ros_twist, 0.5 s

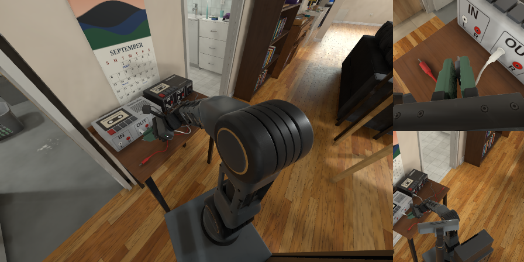R 418 147 72, 23 82 -53, 97 -18 15, 10. Base. Camera 11 131 488, 61 -30 -73, -45 -89 0

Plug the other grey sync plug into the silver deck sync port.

twist: {linear: {x: 0.038, y: -0.072, z: 0.013}, angular: {x: 0.07, y: -0.02, z: -0.70}}
gripper: {position: 0.000}
cmd_vel: {linear: {x: 0.000, y: 0.000}, angular: {z: 0.000}}
